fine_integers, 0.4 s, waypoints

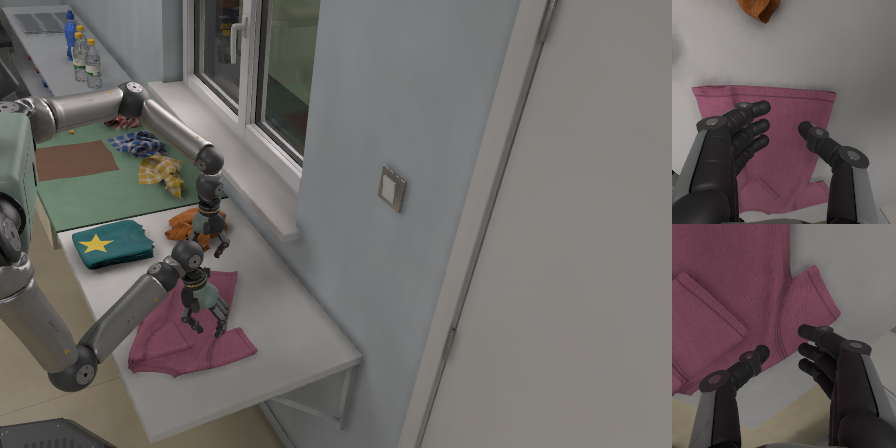R 516 -61 844, 23 -7 -97, 93 -28 24, 33, tips 0 -26 145, 23 25 147, 0 24 146, -23 24 146. L 557 249 854, 0 0 -100, 96 -29 0, 32, tips 0 26 145, 23 -24 146, 0 -24 146, -23 -24 146. Base. Camera 321 -1327 2049, 31 77 -55, 95 -29 12
51629,-6084,84447,23632,17529,2096,3283,0,-2606,14494,2303,2456,14664,0,2447,14633,-2303,2419,14646,55736,24914,85385,25230,18691,7,3249,0,2588,14470,2303,-2402,14633,0,-2430,14634,-2303,-2447,14623,0,0,0

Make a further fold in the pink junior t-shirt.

59239,-6078,80789,24779,18232,781,3332,0,-2580,14484,2303,2408,14641,0,2436,14639,-2303,2404,14649,60857,23354,81175,25437,18858,-277,3238,0,2582,14478,2303,-2432,14641,0,-2420,14639,-2303,-2420,14618,0,-1,0
